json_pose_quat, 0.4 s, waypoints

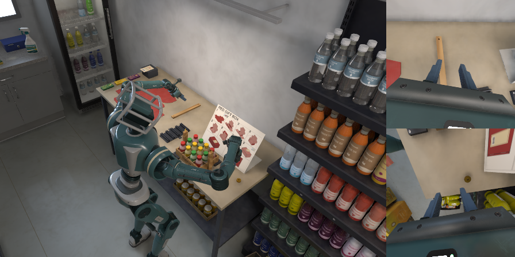R 440 -357 1023, 0 0 -100, 100 7 0, 45. L 668 395 1014, 63 -20 -75, -30 -95 0, 42. Base. Camera -511 -1102 2331, 50 57 -65, 77 -63 3
{"right": {"position": [0.440, -0.357, 1.023], "rotation": [0.001, 0.683, 0.731, 0.001], "gripper": 0.045}, "left": {"position": [0.668, 0.395, 1.014], "rotation": [0.054, 0.924, -0.143, 0.350], "gripper": 0.042}, "base": [0.000, 0.000, 0.000]}

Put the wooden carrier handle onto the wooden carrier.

{"right": {"position": [0.440, -0.357, 1.022], "rotation": [0.001, 0.586, 0.811, 0.001]}, "left": {"position": [0.707, 0.410, 0.975], "rotation": [-0.002, 0.939, -0.001, 0.345]}}
